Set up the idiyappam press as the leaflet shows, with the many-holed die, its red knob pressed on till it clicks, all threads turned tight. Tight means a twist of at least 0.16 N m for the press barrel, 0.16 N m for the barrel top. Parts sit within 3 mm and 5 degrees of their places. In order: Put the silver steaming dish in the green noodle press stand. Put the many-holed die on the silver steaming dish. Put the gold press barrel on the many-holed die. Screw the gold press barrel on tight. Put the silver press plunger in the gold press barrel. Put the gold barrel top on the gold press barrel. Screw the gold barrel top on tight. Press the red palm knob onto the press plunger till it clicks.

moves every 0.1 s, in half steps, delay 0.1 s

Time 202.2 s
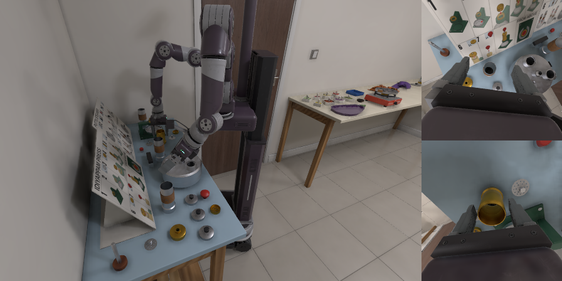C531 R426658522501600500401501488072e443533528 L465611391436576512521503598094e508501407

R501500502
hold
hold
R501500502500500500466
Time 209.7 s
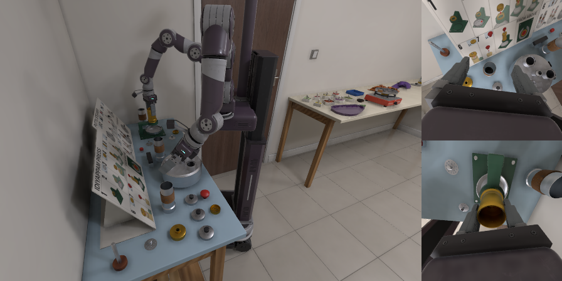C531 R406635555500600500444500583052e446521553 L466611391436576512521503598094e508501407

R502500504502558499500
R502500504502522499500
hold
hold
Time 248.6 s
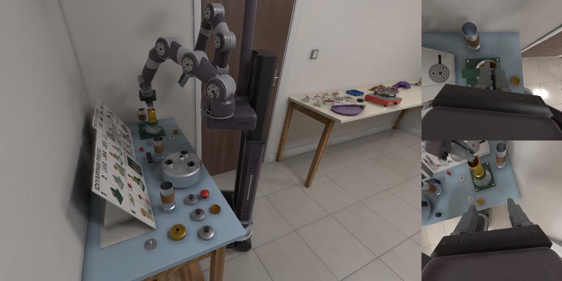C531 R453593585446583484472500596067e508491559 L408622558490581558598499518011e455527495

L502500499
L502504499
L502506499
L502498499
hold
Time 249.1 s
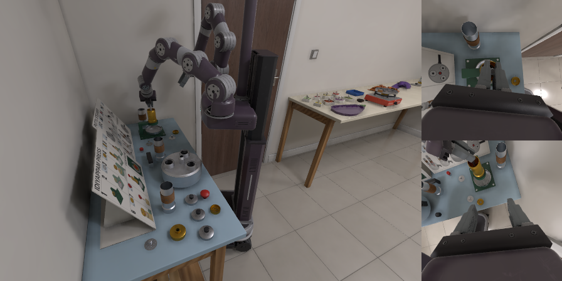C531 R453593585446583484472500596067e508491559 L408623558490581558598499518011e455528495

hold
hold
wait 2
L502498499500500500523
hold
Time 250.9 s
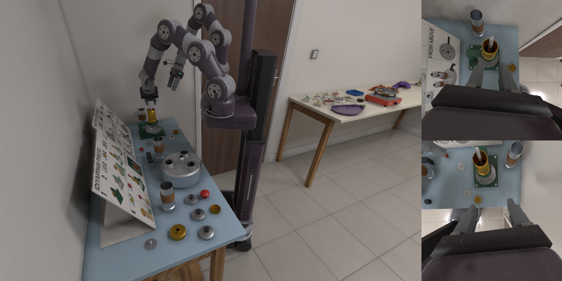C531 R436599578465592484446495584067e494491564 L416610536484581557596499527034e462510483

R440516478513472485500 L541480401497488499500
R438516479513470485500 L541480401497488499500
R438516479515470485500 L542480403499486498500
R440516478515472485500 L542480403499486498500
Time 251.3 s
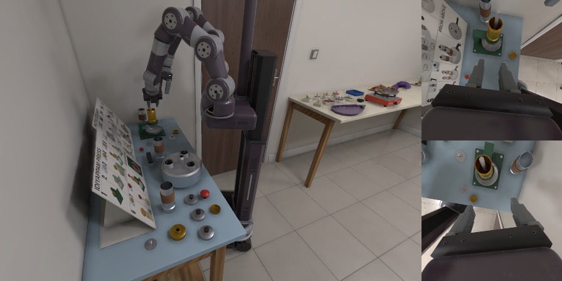C531 R424603574479597487431494572080e479495564 L423606518479581555593500536034e470500471

R440516478513472485500 L541480401497486497500
R440516478513472485500 L541480401497488497500
R448514481512476488500 L540480402497488499500
R459510486510480489500 L540480402497486499500
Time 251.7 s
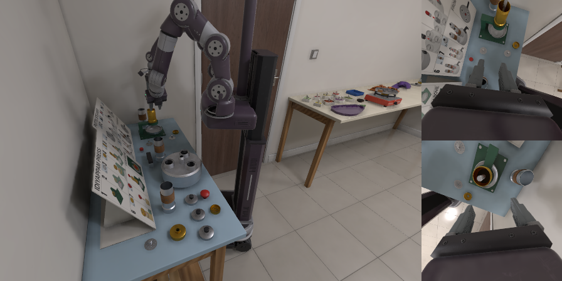C531 R409607569495600496415498553080e465503561 L433601494474582552589499546034e480493460

R474506492506486493500 L542478403497486499500
R487502495504492498500 L541480405497486497500
R495500498 L536482418497488497500
R497500499 L529486432497492499500
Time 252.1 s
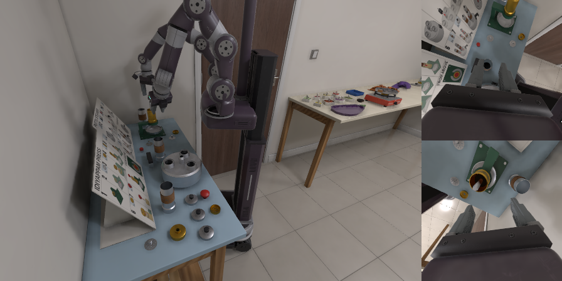C531 R404608567500600500411500545080e458508558 L441596474469582548583499556034e491488451

R500498500500500500500 L519492454497494499500
L510496474
L506498489
L504498494
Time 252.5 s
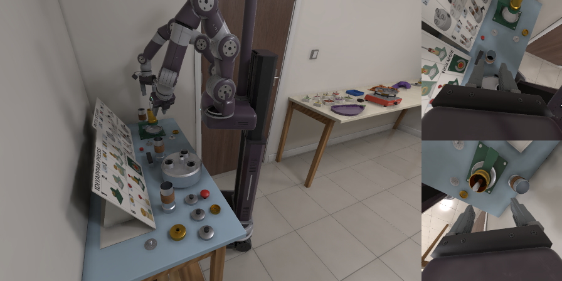C531 R404609567500600500411500545080e458509558 L444595465467582546581500559034e496486448

hold
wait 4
R502498499 L503500501
hold
R504498498
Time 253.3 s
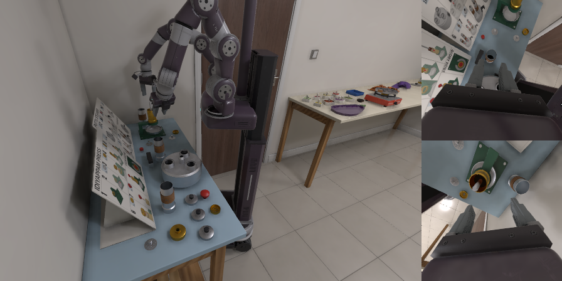C531 R404608567500600500411500545080e458509558 L444595465467583546581500559034e496486448

hold
R502498499
B500500501
B496503507
B488509520
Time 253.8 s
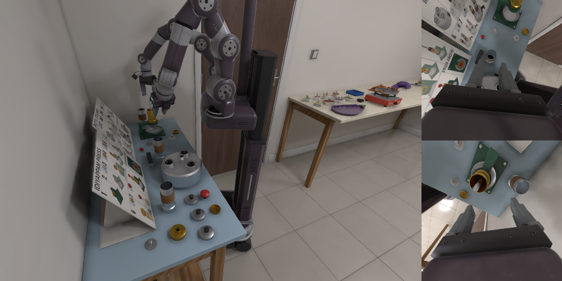C531 R404608567500600500411500545080e458508558 L444595465467583546581500559034e496486448

B480515534
B472520547
B466524558
B461528566
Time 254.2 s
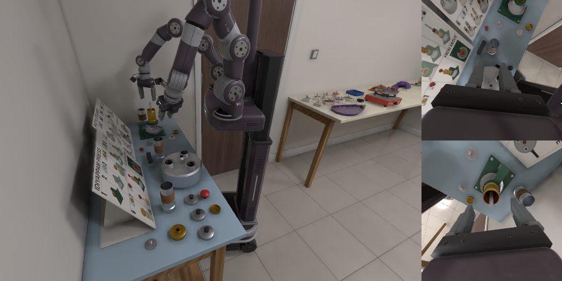C531 R406609549500600500407500536080e461508545 L456595452463583542575500566034e510486439

B458529571
B457529573
B457529572
B460528567
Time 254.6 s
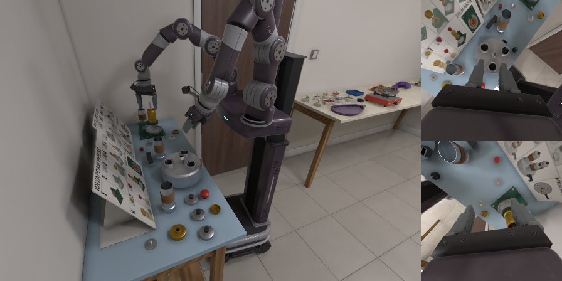C531 R417608510500600500401500516080e471508518 L486595425455583534560500580034e541486425

B465525560
B471521550
B478516538
B486510525
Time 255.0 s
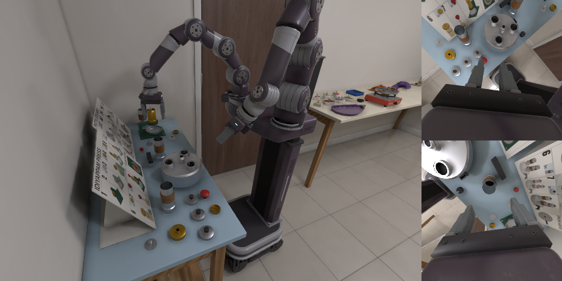C531 R434608479500600500400500498080e485509497 L518595408449582525544500590034e570486417

B494505512
B501505509
B505510519
B508518535
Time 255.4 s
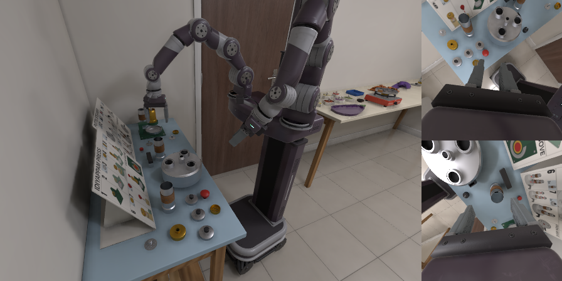C531 R438608471500600500400500492080e489509491 L526595404448583522539500592034e578486416

B510525548
B511531558
B513535566
B514538572
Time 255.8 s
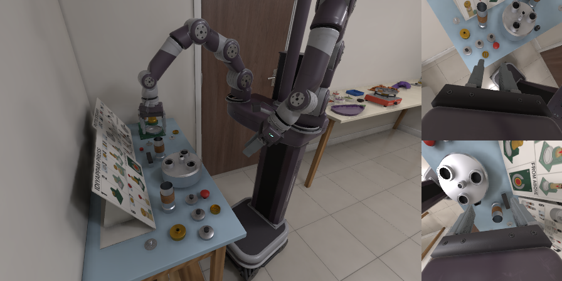C531 R441609446500600500402500481080e490508467 L535595390446583516529500596034e589486405

B514538573
B513537570
B512534565
B511529557
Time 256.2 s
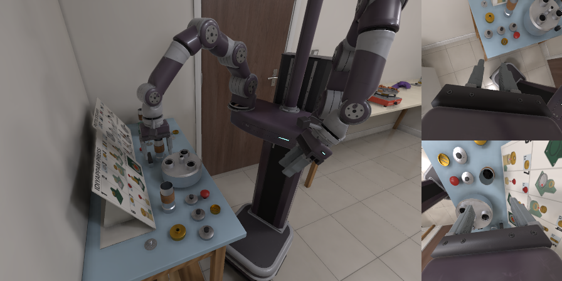C531 R455609400500600500408500461080e499508432 L560595365444583505508500600034e608486392

B509524546
B506517532
B504509517
hold
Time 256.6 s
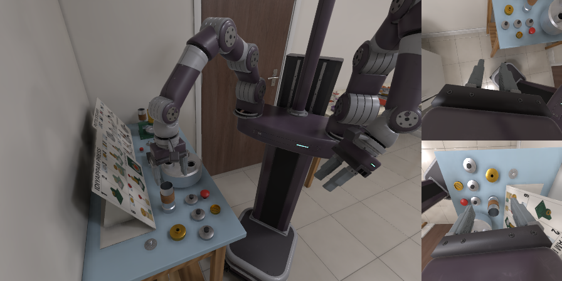C531 R474608367500600500416500446080e509508410 L583595350444582495491499600034e623486386

hold
hold
hold
hold
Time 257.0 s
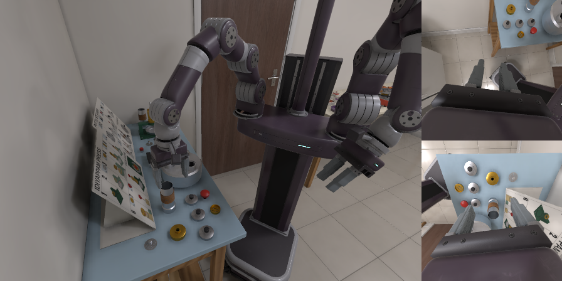C531 R474608366500600500416500445080e509508408 L583595350444583495490500600034e624486386

R503520501
R502546504
R502574504
R502594505
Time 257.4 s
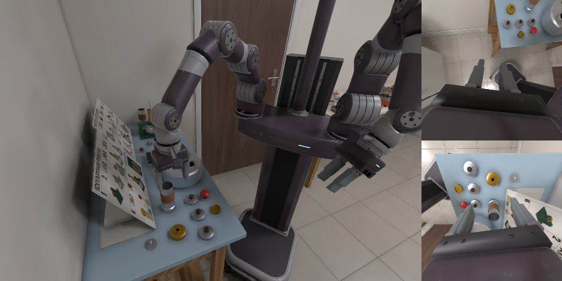C531 R475613366500600500416500445080e508511407 L583595350444583495490500600034e624486386

R504604505
R504608505
R504608505
R505604507
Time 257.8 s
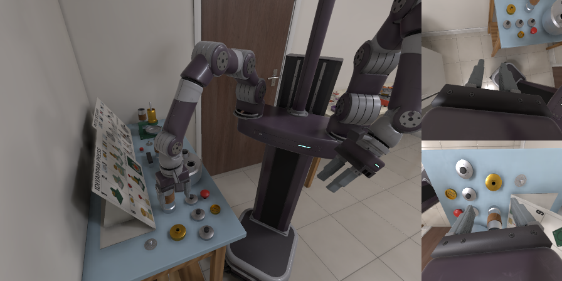C531 R475636366500600500416501445080e503525400 L583595350444583495490500600034e624486386

R504592505498502501500
R504578505
R502552504
R501528502
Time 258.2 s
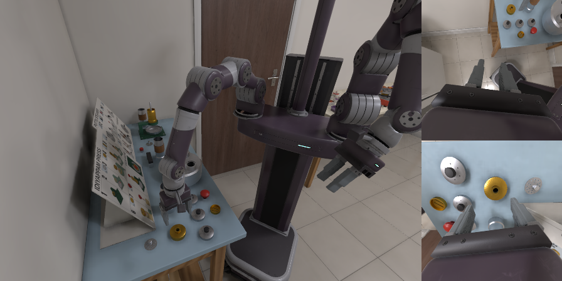C531 R475656367501600500416501446080e499541396 L583595350444583495490500600034e624486386

R501512502499500503500
R501506502
hold
hold
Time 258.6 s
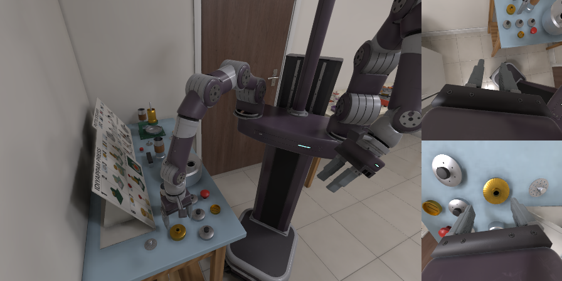C531 R475661367500600500416500446080e499544396 L583595350444583495490500600034e624486386

hold
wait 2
R501504482
R501510467
R502526471
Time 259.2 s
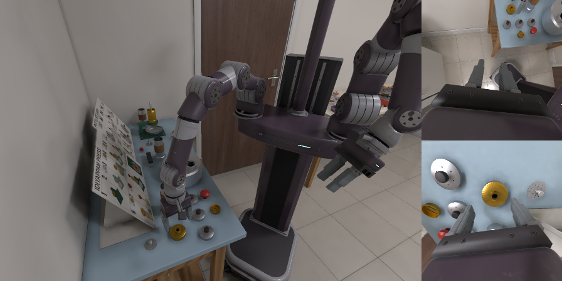C531 R475662365500600500416500446080e499545395 L583595350444583495490500600034e624486386

R501538482
R501534493
R502520499
R501510502
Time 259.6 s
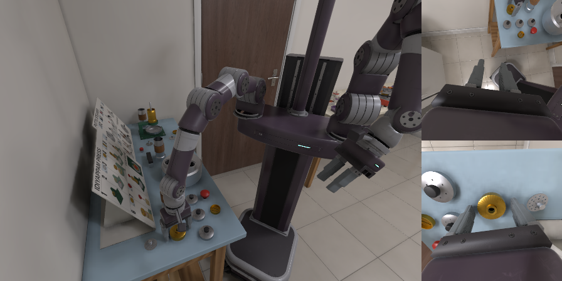C531 R475668361500600500416500446080e499554392 L583595350444583495490500600034e624486386

hold
R501500502
hold
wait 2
R501498502500500500465
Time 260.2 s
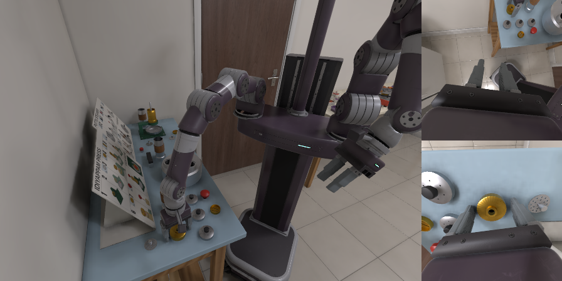C531 R475670361500600500416500446080e499555392 L583595350444583495490500600034e624486386

hold
hold
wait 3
R501480502
R499456503
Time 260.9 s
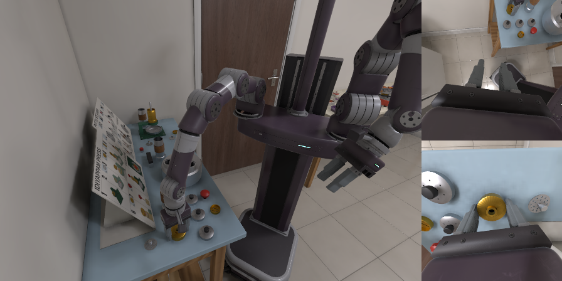C531 R475670361500600500416500446059e499555392 L583595350444583495490500600034e624486386

R497428508500494500500
R494408516499486498500
R491398519499482498500
R490398522502482499500
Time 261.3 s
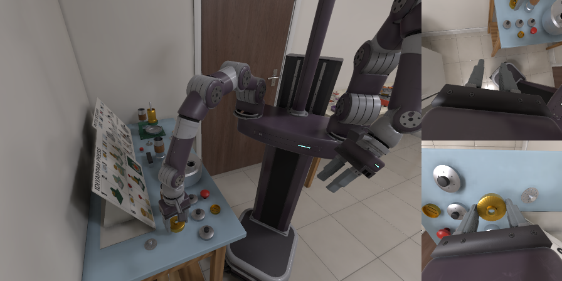C531 R474656363500600499419499442059e500542395 L583595350444583495490500600034e624486386

R490400522502482499500
R491398519502482499500
R491398519502482499500
R489398520502482499500
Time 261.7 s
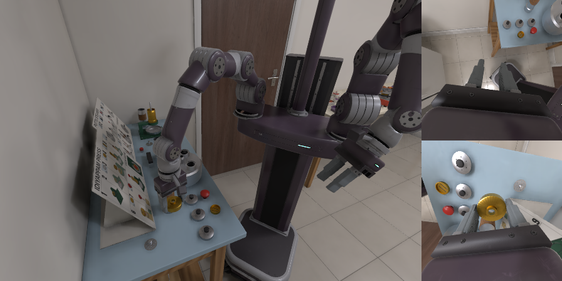C531 R473637366500600499426499432059e502525402 L583595350444583495490500600034e624486386

R489398520500482500500
R490400522500484500500
R491414519502486499500
R493432514502488499500
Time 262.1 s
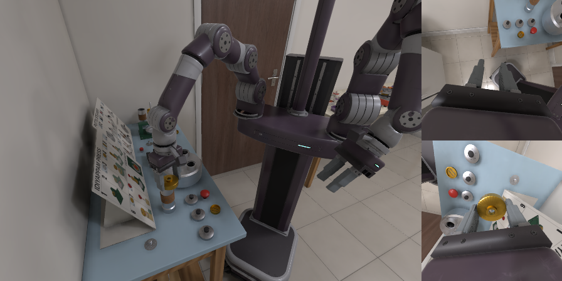C531 R470616371500600499436499423059e506510410 L583595350444583495490500600034e624486386

R497456508502492499500
R498474505
R499486503500498500500
R501492502
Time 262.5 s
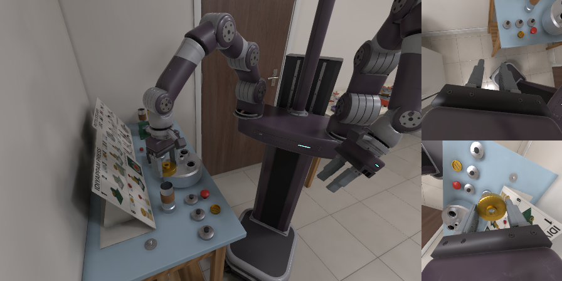C531 R469603373500600500442500419059e508505413 L583595350444583495490500600034e624486386

hold
hold
hold
B500495495
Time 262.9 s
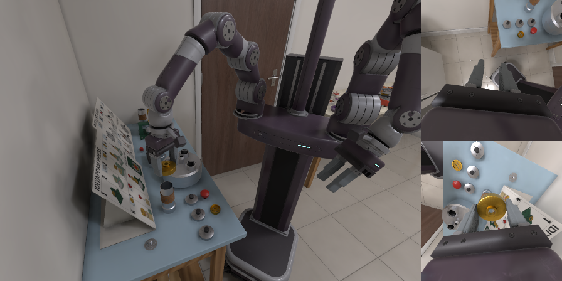C531 R469603373500600500442500418059e508505414 L583595350444583495490500600034e624486386

B500488485
B499479473
B498470463
B497462453
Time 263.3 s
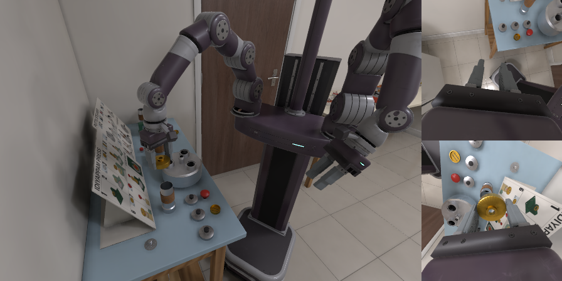C531 R463602381499600500439500421059e503505420 L576595352443582497494499600034e617486387

B497455445
B496449437
B495444431
B495440426
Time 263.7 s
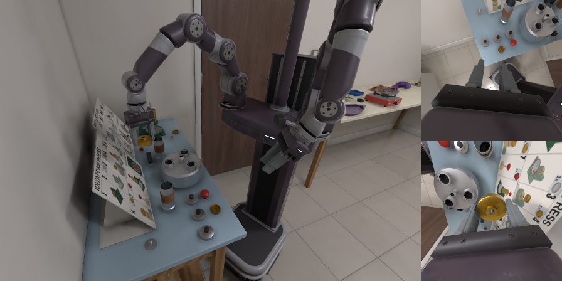C531 R435603420500600500425500434059e485505447 L541595371444583508513500599034e593486396

R501496506 B495438422
B494437421
B494437421
B494438423
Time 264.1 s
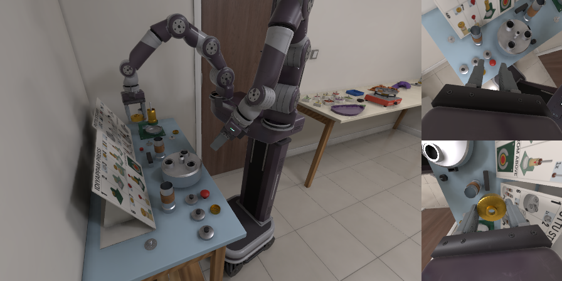C531 R413603475500600500412500453059e468505488 L504595403448583521536500593034e561486414

B495440426
B495444431
B496450437
B497456445
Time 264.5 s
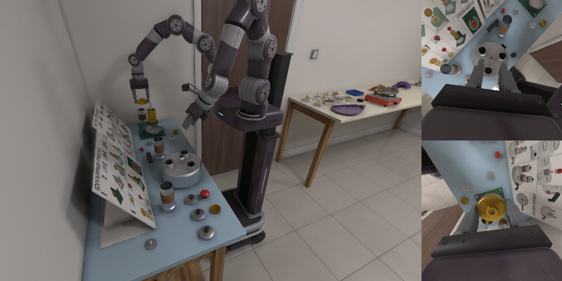C531 R405603530500600499404500473059e461505531 L478595439454583531555500583034e535486438

B497463454
B498470464
B499479474
B500488485
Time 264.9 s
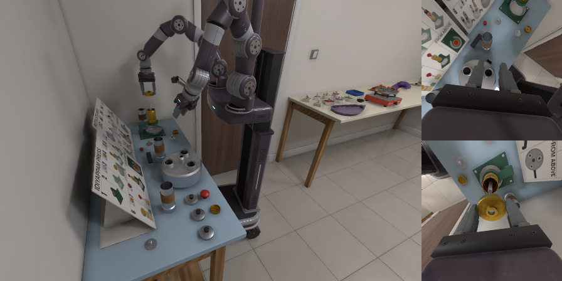C531 R405603560500600499401500485059e462505559 L467595461458583536565500576034e522486456

hold
hold
hold
hold
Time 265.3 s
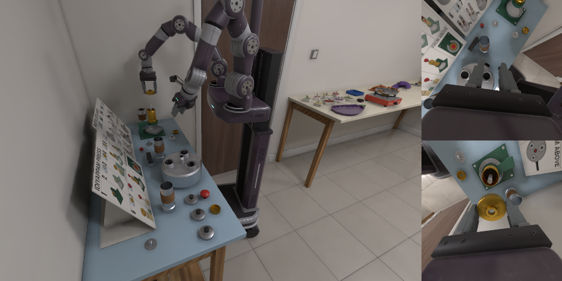C531 R406602566500600500401500488059e462505564 L465595465458583538567500574034e519486460

hold
hold
hold
hold
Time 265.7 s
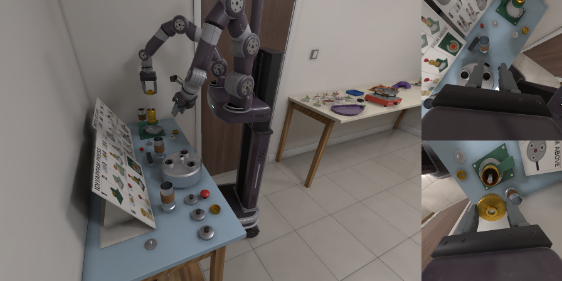C531 R406603566500600500401500488059e462505564 L465595466458583538567500574034e519486460

R503506483
R503516468
R504526455
R504532450500502500500
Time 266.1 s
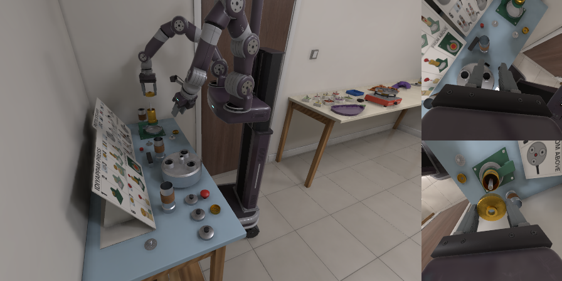C531 R406605561500600500401500488059e461506563 L465595466458583538567500574034e519486460

R504534463
R503532483
R503524497
R502514499
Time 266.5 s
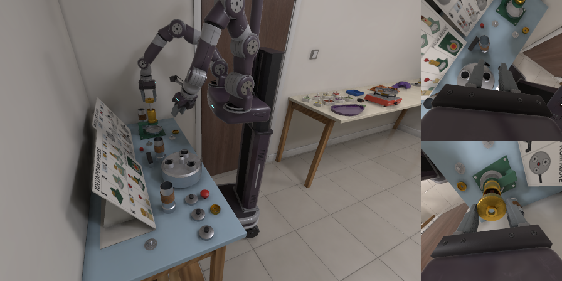C531 R407613555500600500401500489059e459510559 L465595465458583538567500574034e519486460

R503506501
R503502501
hold
hold
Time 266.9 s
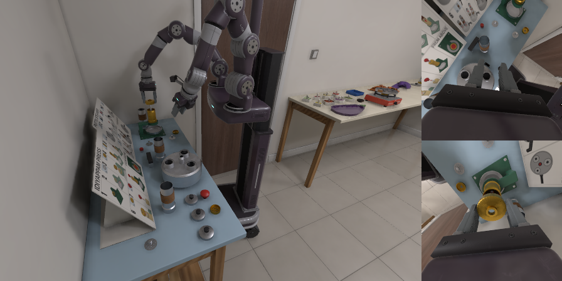C531 R406615555500600500401500489059e458511559 L465595466458583538567500574034e519486460

hold
R502498499
R500502500
R501504502
R503506501
R503508501
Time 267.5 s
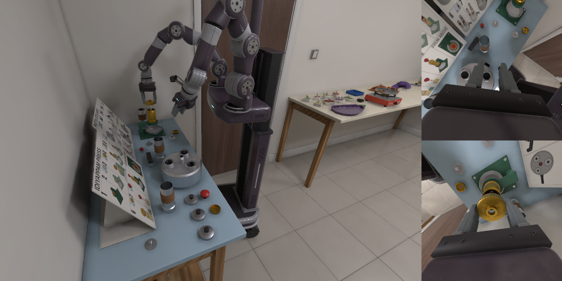C531 R406616555500600500401500489059e457512559 L465595466458583538567500574034e519486460

R502508499
R502508499
R502508499
R503508501
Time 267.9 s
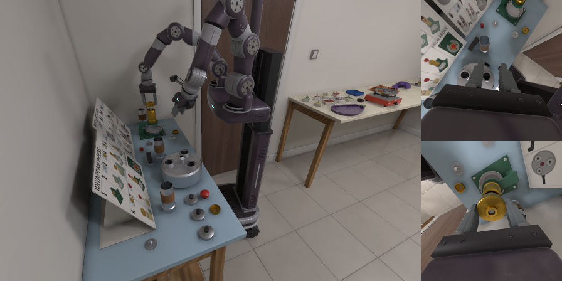C531 R406618555500600500401500489059e456513558 L465595466458583538567500574034e519486460

R503508501
R503508501
R502506499
R502506499
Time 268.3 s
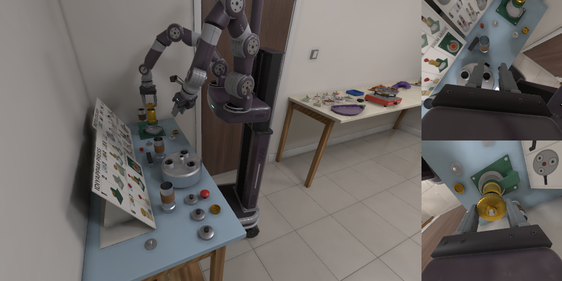C531 R406621555500600500401500489059e455515558 L465595466458583538567500574034e519486460

R503508501
R503508501
R503508501
R502508499
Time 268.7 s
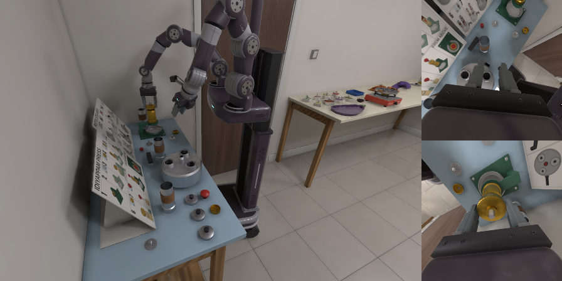C531 R406623555500600500401500489059e454516558 L465595466458583538567500574034e519486460

R502508499
R502508499
R503508501
R503508501
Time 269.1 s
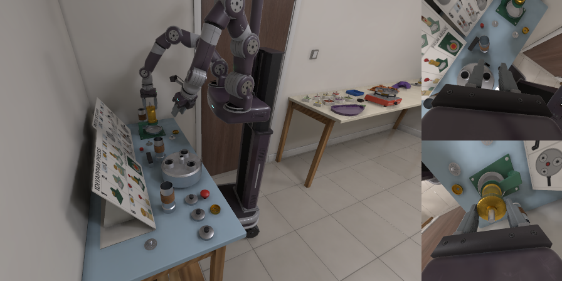C531 R406626555500600500401500489059e453517558 L465595466458583538567500574034e519486460

R503508501
R503508501
R503508501
R503512501
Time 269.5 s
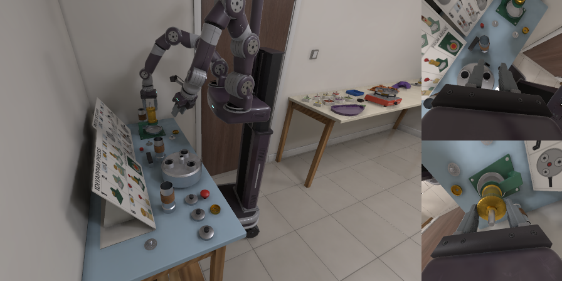C531 R406627555500600500401500489059e453519558 L466595465458583538567500574034e519486460

R501498502
hold
hold
hold
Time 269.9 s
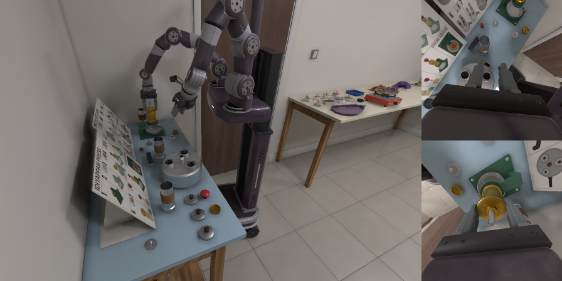C531 R406627555500600500401500489059e453519558 L465595465458583538567500574034e519486460

hold
hold
hold
R503500503500528500500
R503500503500566500500
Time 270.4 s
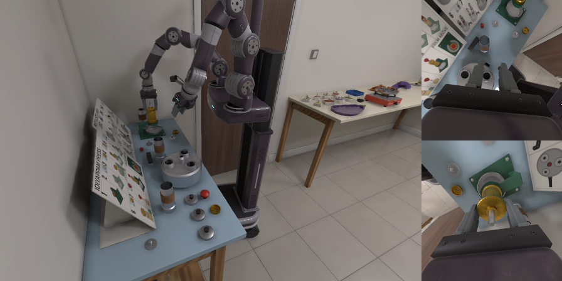C531 R406627555500600500400500491059e453519558 L465595466458583538567500574034e519486460

R503502503500586500500
R502502504500592500500
R501502502500594500500
R501502502502594499500
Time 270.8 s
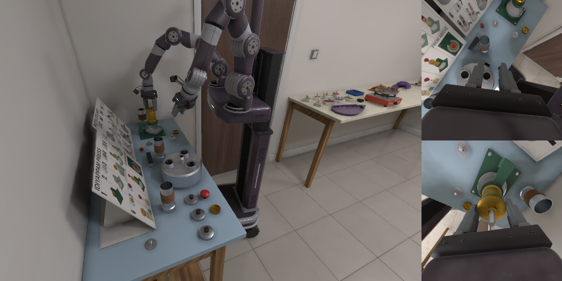C531 R406627555500600500415500552059e453519558 L466595465458583538567500574034e519486460

R502502504502594499500
R502502504500592500500
R502502504500566500500
R500502504500528500500
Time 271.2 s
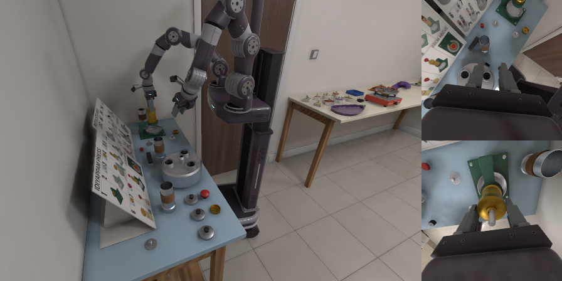C531 R406628555500600500466500594059e453519558 L465595465458583538567500574034e519486460

hold
hold
R501498502
hold
hold
